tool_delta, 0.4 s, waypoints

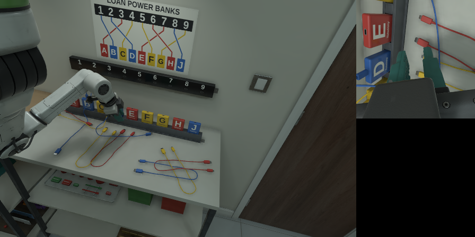R -205 556 752, 24 89 40, 15 37 -92, 24. Base. Camera 1549, 7 58 81, 99 -13 0

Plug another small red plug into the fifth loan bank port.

R516508525492486434500 B500500500
